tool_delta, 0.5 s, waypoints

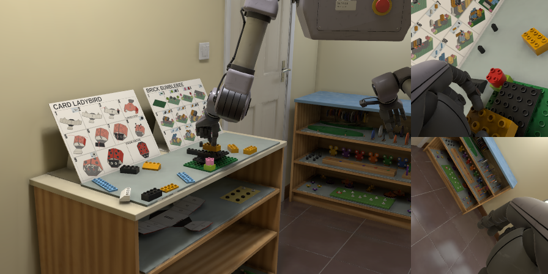R 684 390 1625, 32 95 0, 32 -11 94, 96, tips 15 -12 123, 26 105 124, 5 106 125, -16 106 122, -40 102 103. L 27 478 1708, 0 100 0, 35 -1 -94, 15, tips 15 -25 109, 23 -65 110, 5 -45 64, -12 -42 56, -28 -40 51. Base. Camera 1361, 0 25 97, 100 -1 0

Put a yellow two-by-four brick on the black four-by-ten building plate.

R500500501t500500500 L499502518503500502485t503488495i499512494m500500500r500500500l500500500 B500500500
